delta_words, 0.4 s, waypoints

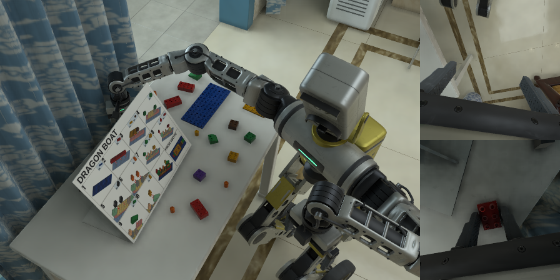R -317 1260 1038, 3 99 -13, -98 0 -20, 36. L 223 963 433, 0 100 0, 59 0 -81, 110. Base. Camera 1274, 0 79 61, 100 0 0

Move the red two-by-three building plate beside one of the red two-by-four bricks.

R right 1 up 7 away 1 close 36 B500500500
